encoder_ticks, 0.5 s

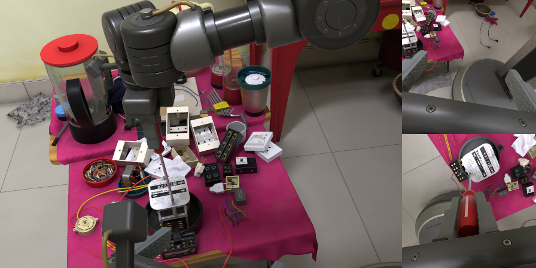R joints 13 -4 3 75 65 -85 125, 446 -307 287, 0 0 -100, -19 -98 0, 20. L joints 59 28 -103 84 -37 33 -154, 369 45 428, -45 -74 -49, -87 50 5, 110. Torso joints 773. Camera 371 296 808, -1 -75 -66, -99 8 -9
2195,1999,2077,2901,2784,1084,3465,20,2719,2368,878,3008,1626,2418,300,110,773

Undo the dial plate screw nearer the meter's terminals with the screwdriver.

2197,1998,2083,2897,2780,1088,3464,0,2719,2367,878,3007,1626,2418,300,110,773
